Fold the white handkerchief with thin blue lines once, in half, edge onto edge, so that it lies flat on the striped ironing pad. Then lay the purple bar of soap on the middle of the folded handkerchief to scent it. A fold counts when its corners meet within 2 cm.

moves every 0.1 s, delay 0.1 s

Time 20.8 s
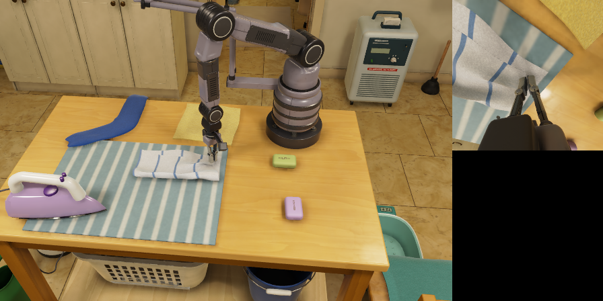C544 R484743500500600500577500564002

hold
hold
R500499500
hold
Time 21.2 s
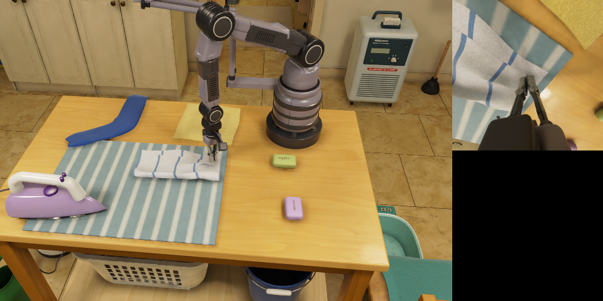C544 R484743500500600500577500564001

hold
hold
R501499503
R503499506
R504499507
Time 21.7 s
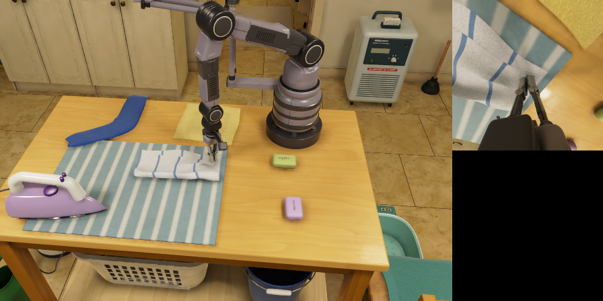C544 R484743500500600500577500564001

R504499507
R503499507
R503500507
R502500505
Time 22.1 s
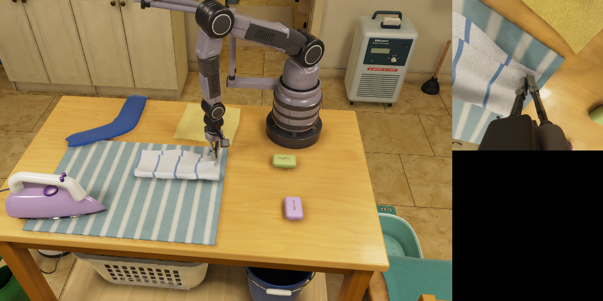C544 R486742503500600500576500564001

hold
hold
hold
R503501501500500500510
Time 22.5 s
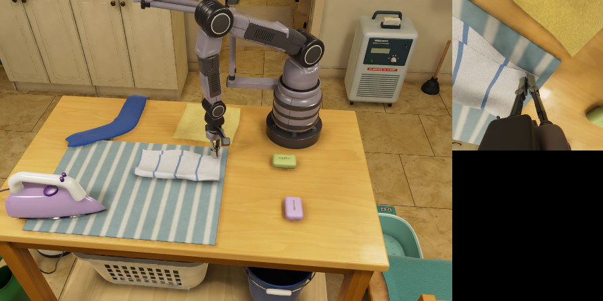C544 R486742505500600500577500564001

R505501503500500500518
R506500505
R505498505
R505499505
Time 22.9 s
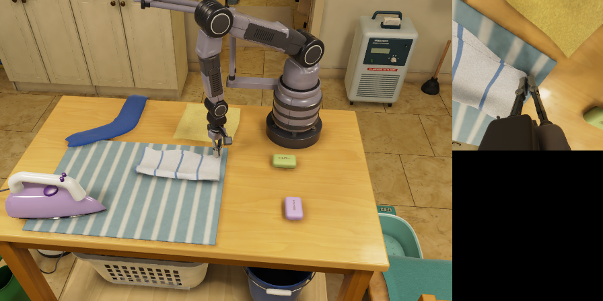C544 R488742506500600500577500564001

R505500505
R506502505
R506504505
R505504505
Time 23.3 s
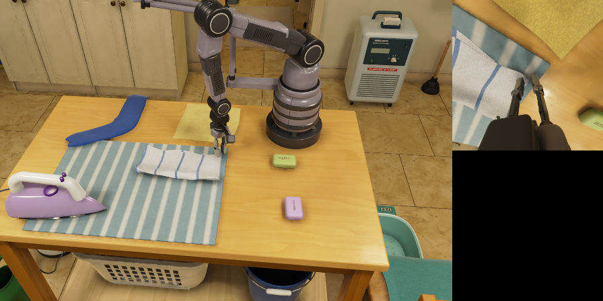C544 R491743508500600500576500564018

R505501504500500500510
R504491503
R504480504500500500527
R505468505
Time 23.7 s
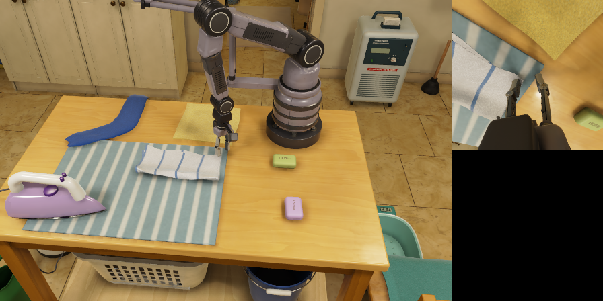C544 R493741510500600500576500564031

R506463505
R504474503
R502490501
hold
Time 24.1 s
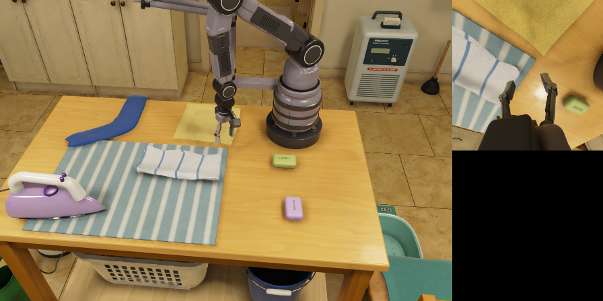C544 R494729511500600500577500564050

hold
R480501493500509500484
R460502486501519500469
R451502483502523500500
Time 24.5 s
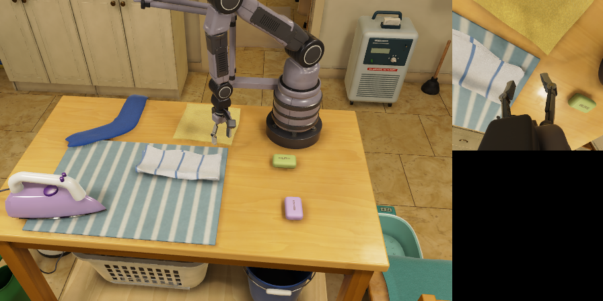C544 R489729509500600500582500557046

R452502483503522501463
R452501483504522502500
R452501483504523502473
R452502483503524503500
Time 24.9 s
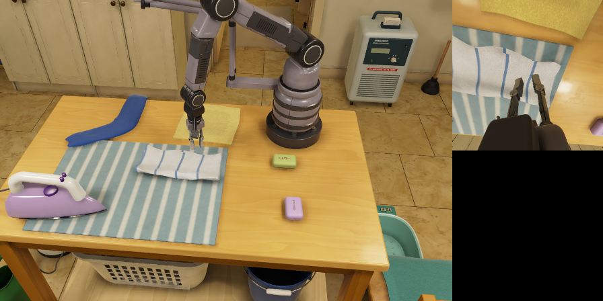C544 R468729502499600505596499528013

R454503483502523504500
R458508485500519503500
R465514488497515502500
R478520494495510500500
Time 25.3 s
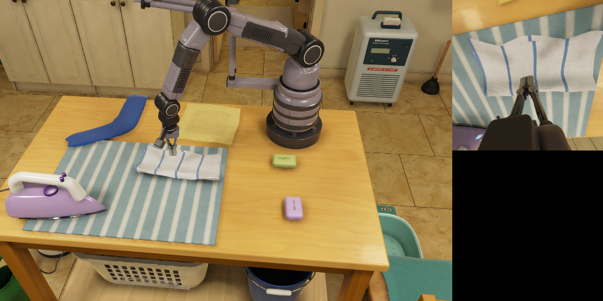C544 R450732496498600507600503497000

R491523498494505498500
R498520499
R500515497498500499500
R500509494
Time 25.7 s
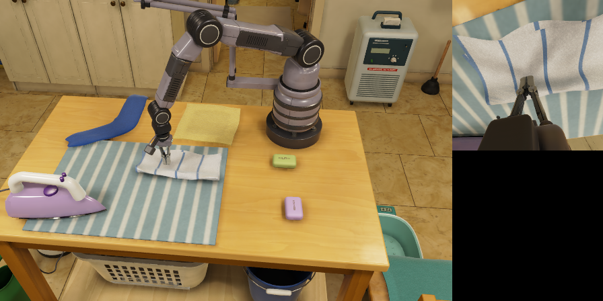C544 R446740495500600501599500490000

R499504492
R499501490
R499500490
R499500490
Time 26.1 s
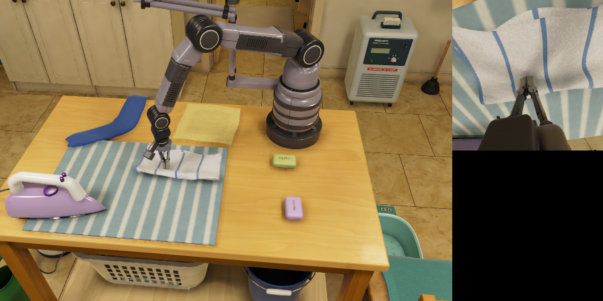C544 R445742491500600500599500490000

R499500490
hold
hold
R500500500
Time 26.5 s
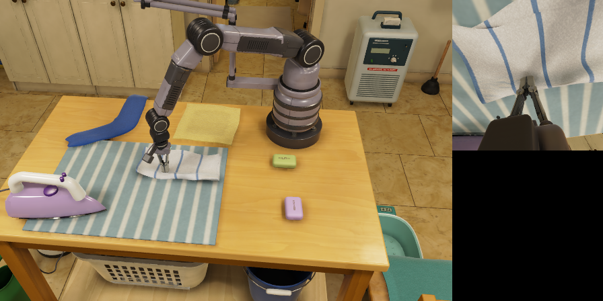C544 R445742488500600500599500490000

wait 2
R500500497
R499500495
hold
R500498499
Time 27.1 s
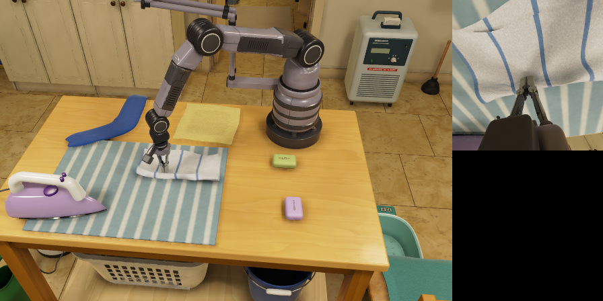C544 R445742487500600500599500490000

R501492502
R501485505
R500477506
R500473505
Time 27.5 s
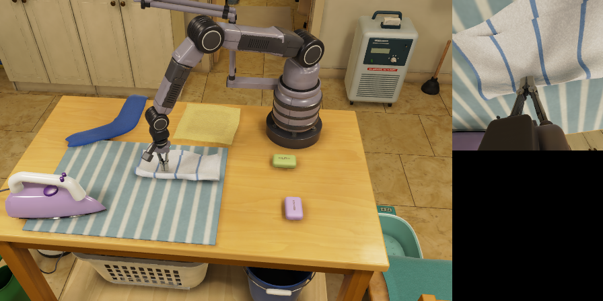C544 R445739488500600500599500490000

R500481504
hold
hold
hold
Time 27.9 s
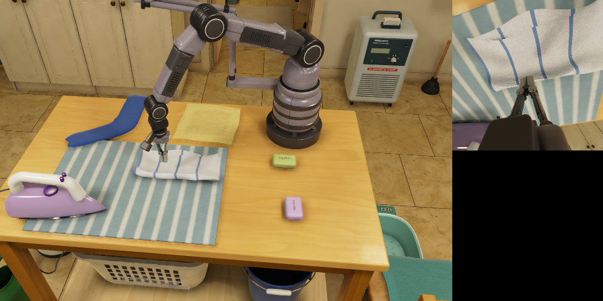C544 R445731489500600500599500490000

R521500508500488500514
R542500516500476500528
R551499520500471500500
R551499521500470501531
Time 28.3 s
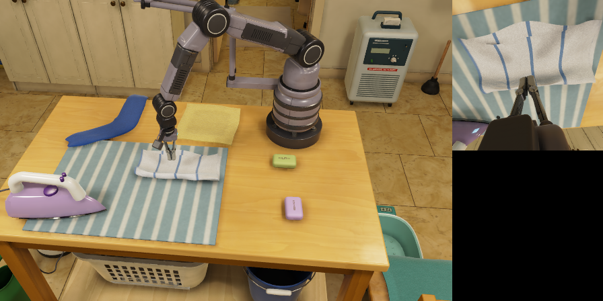C544 R454731492500600500600500507003

R550500521500470501500
R549501520500470500500
R543504518500475499500
R536509515500481498500
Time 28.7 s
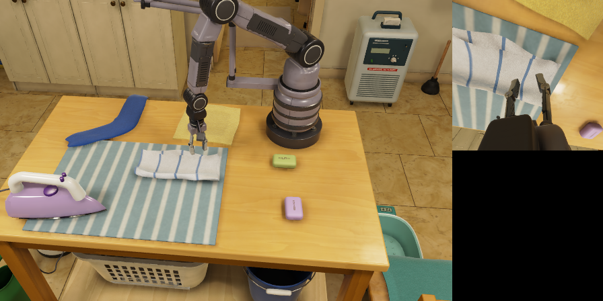C544 R475732501499600500587501549034

R522514509500489499500
R510516504500495500500
R503510501
R501504500
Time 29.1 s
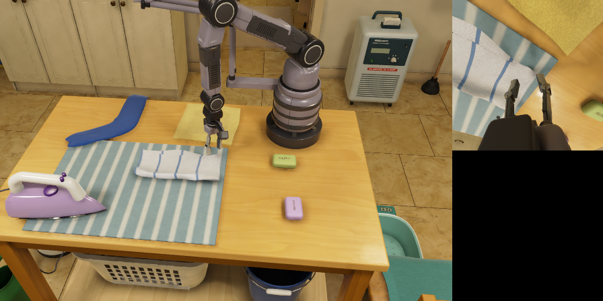C544 R485737505500600500576500565034

hold
hold
R500504500
R500510500
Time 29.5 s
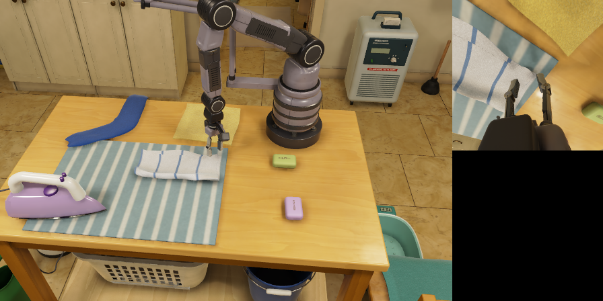C544 R486738505500600500576500565034

R500512500
R500512500500500500484
R499507499
hold
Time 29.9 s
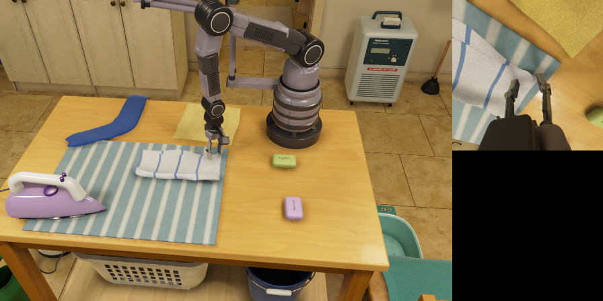C544 R486742505500600500576500565034

R499500499
R499500499500500500478
hold
hold
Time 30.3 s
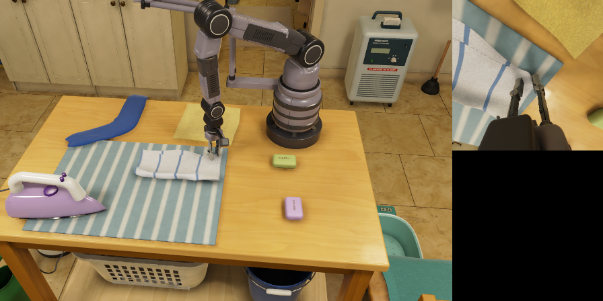C544 R485743505500600500576500565015

hold
hold
hold
hold
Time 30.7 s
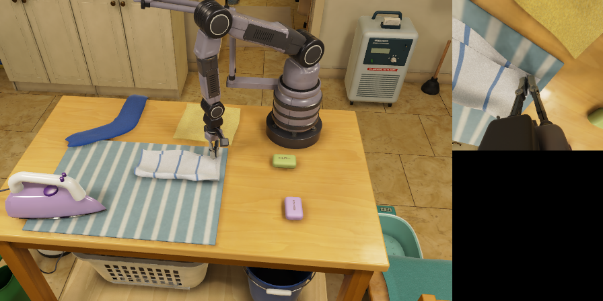C544 R485743505500600500576500565002

R501499500
R503499500
R504499500
R503499500
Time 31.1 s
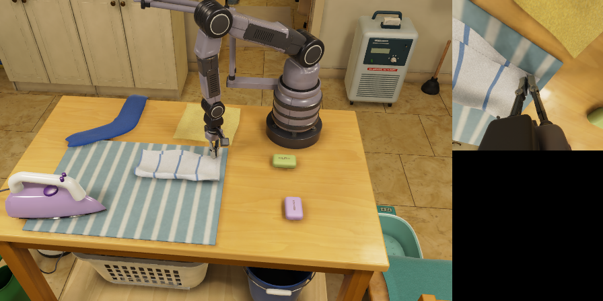C544 R486743505500600500576500565002

hold
hold
hold
R502500499
R504500499
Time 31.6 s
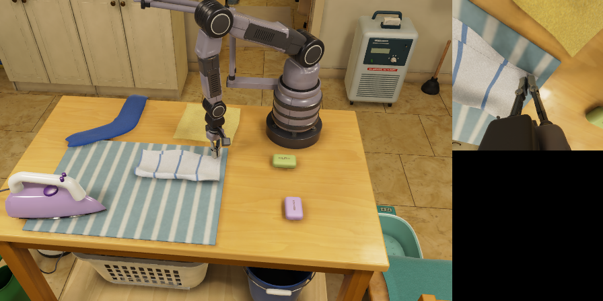C544 R486742505500600500576500565002

hold
hold
hold
hold
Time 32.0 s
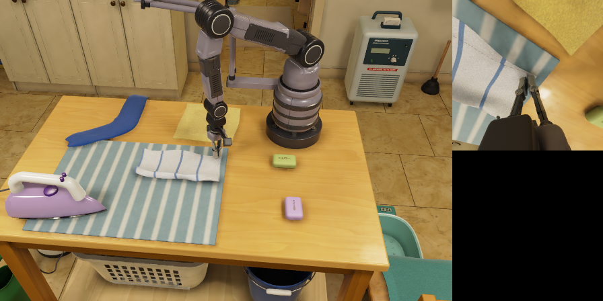C544 R487742504500600500576500565002

hold
hold
R500500500500500500538
hold
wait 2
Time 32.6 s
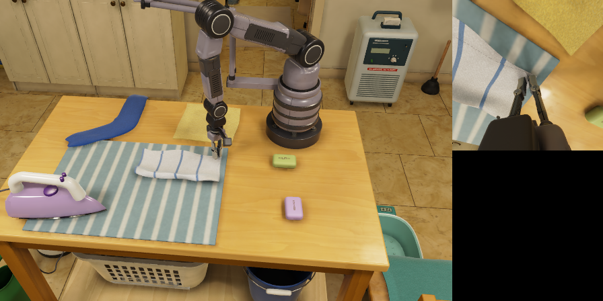C544 R487742504500600500576500565009

hold
hold
hold
hold
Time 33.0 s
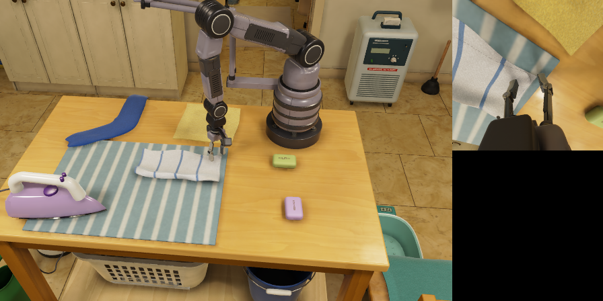C544 R487742504500600500576500565040

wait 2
R506498505
R510497509
R511498509
R510500508
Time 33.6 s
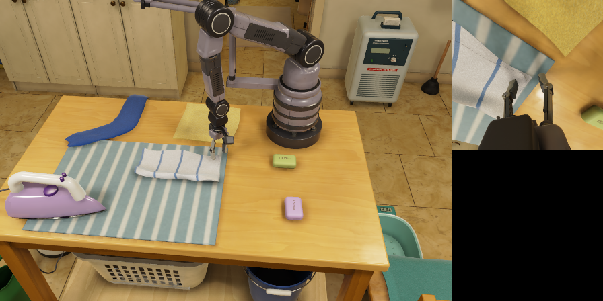C544 R490742506500600500576500565040

R508502507
R507503506
R505504505
R504504504
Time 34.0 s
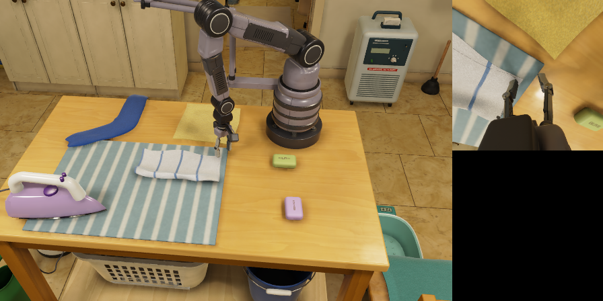C544 R493742509500600500576500565040

R502503502
R501502501
hold
R500499500
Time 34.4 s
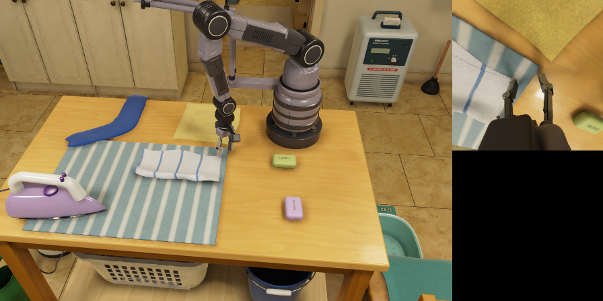C544 R494744510500600500576500565040

R500491500
R500481500
R500470499
R499465499
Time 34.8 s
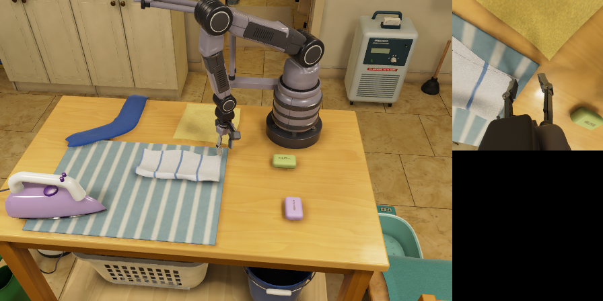C544 R494740510500600500576500565040

R500476500
R500491500
hold
hold
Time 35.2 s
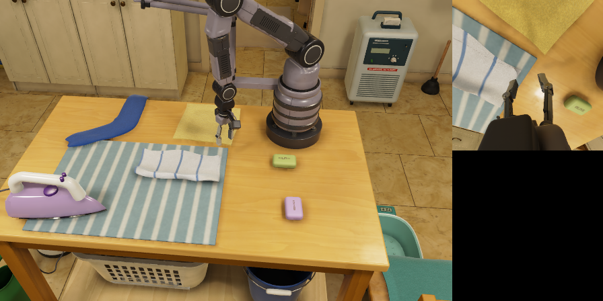C544 R494730510500600500576500565040

R511493486500484499508
R523485471501467498516
R529482465501460499500
R529485465500460499515
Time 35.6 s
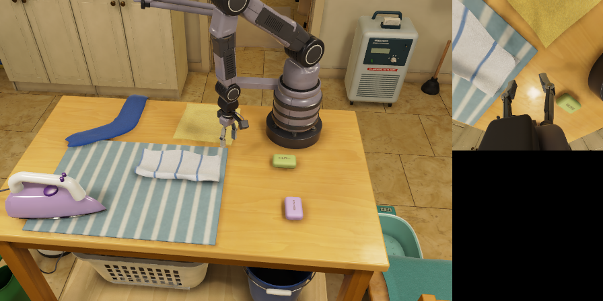C544 R499727504501600500559499580048

R529490465500461499500
R529493465500461499510
R530497465500461499500
R530500465499461499511
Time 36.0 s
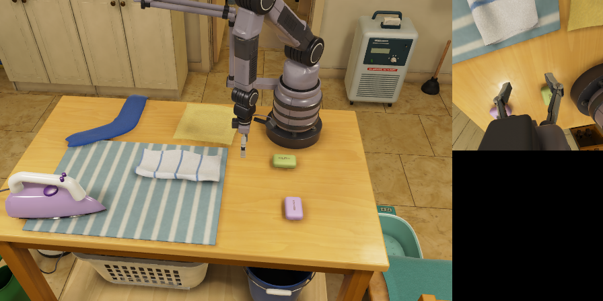C544 R511722489501600502505498600066

R530502465499461499500
R530502464499461499504
R531502463499460499500
R531503463499460500500
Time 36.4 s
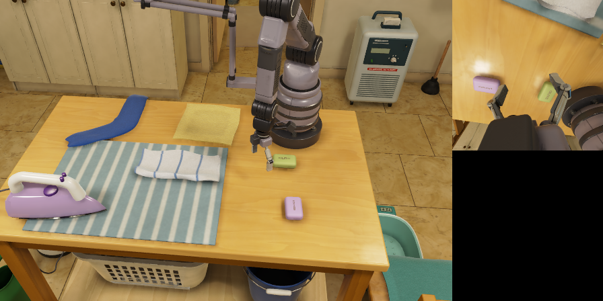C544 R524722474501600502449499586078

R531506463498461500500
R531510463498462500500
R528515467499465500500
R523517472500471500500
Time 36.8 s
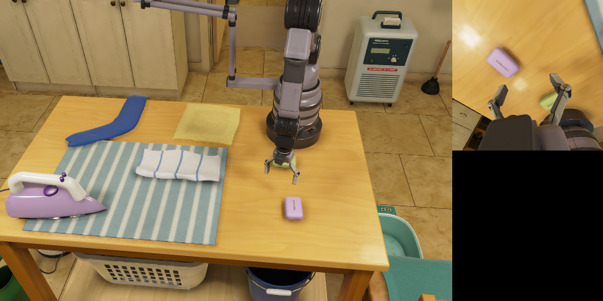C544 R538725458500600500410500544077

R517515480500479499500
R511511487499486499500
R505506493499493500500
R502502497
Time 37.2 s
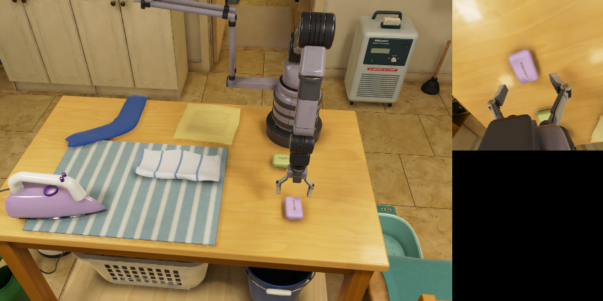C544 R545731448500600500401500512077

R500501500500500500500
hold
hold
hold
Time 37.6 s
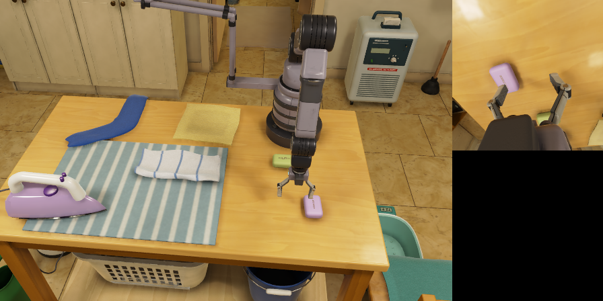C544 R546732448500600500400500510078

hold
R502500500
R513502501500498500500
R525504501500497500500
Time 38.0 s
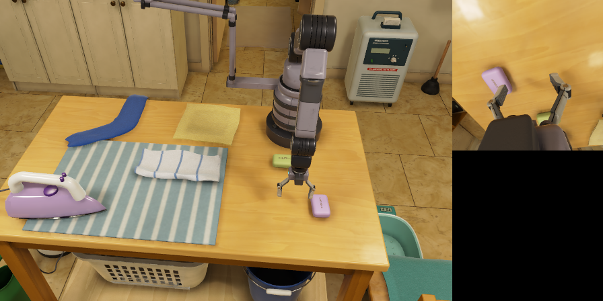C544 R546732448500600500400500510078

R530505501500496500500
R528506501500497500500
R520510501500498500500
R512515501
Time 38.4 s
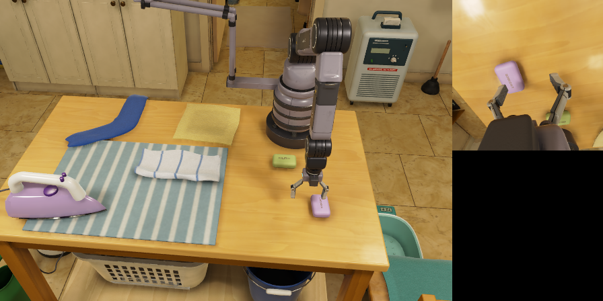C544 R557734448500600500400500505078

R505518501
R501518500
R500518500
R500517500
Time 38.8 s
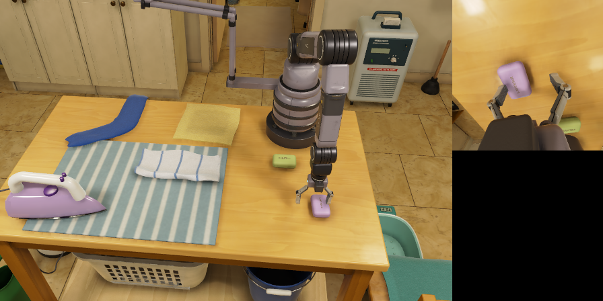C544 R560741448500600500400500504078

R500513500500500500463
hold
hold
hold
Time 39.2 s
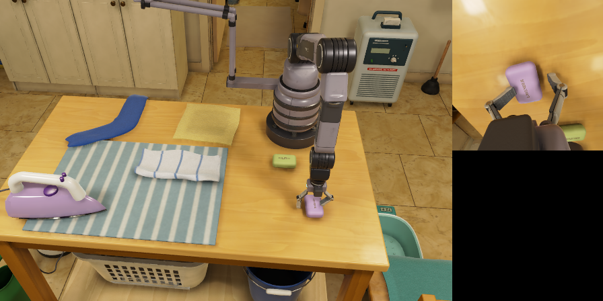C544 R560744448501600500400501504066

hold
hold
hold
hold
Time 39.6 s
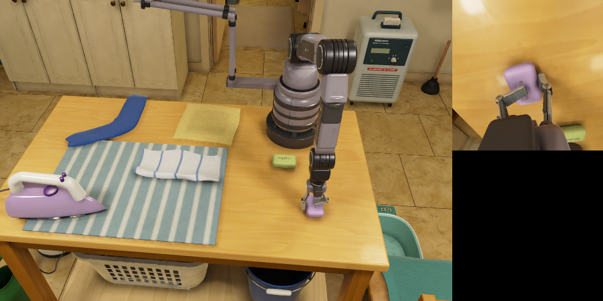C544 R560745448500600500400500504037

hold
hold
hold
hold
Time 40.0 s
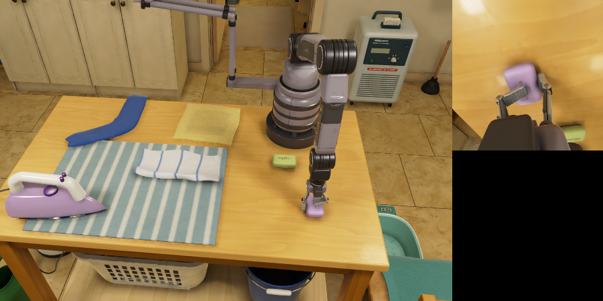C544 R560745448500600500400500504036

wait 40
R499474500499505500500
R496449502499511500500
R482444507500517500500
R469455514502520500500
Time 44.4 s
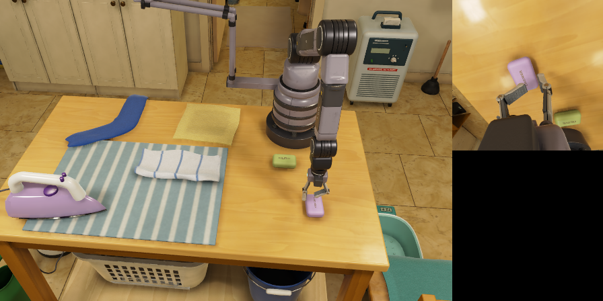C544 R559732449500600499401500514037

R475475511502514500500
hold
hold
R506505498500496500515
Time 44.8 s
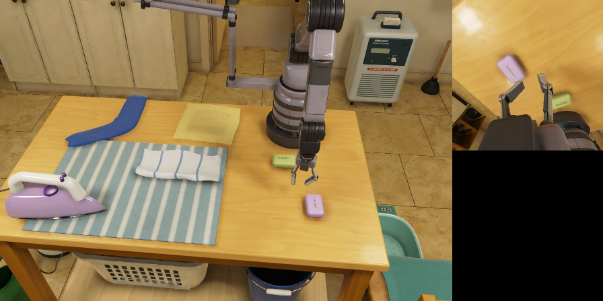C544 R551723453500600500405500530039

R512509496500491500531
R515512495500489500500
R515512495500489500539
R515512495499489500500
